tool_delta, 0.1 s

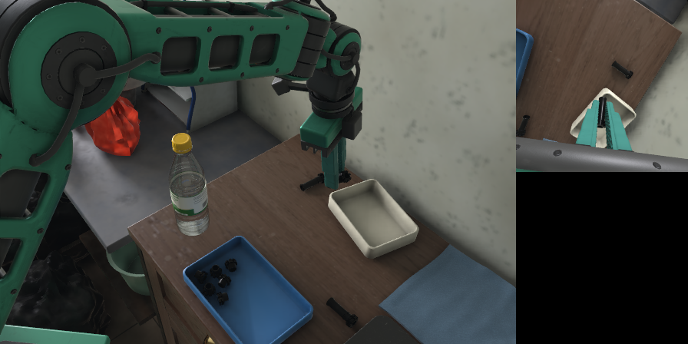R 141 620 622, 14 99 4, 54 -11 83, 13. Camera 720, 0 70 72, 100 0 0

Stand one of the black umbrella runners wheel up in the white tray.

R471505506500480493487
